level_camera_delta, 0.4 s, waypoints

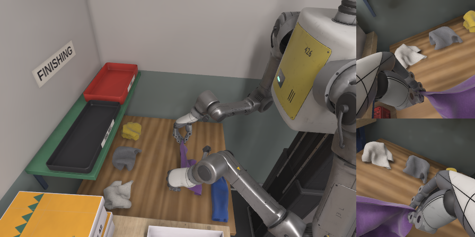R 52 731 661, 5 96 -26, -99 9 13, 0, tips 18 45 132, 24 60 134, 6 60 134, -11 56 131. L 35 731 438, 9 96 25, 100 -9 -3, 0, tips 18 -46 135, 27 -53 136, 6 -50 135, -11 -52 131. Base. Camera 885, 3 66 75, 100 -4 0

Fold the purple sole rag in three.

R457531504500500499500t500510496i499492497m501498499r500501500 L458531503499500499500t502481492i496511495m500505498
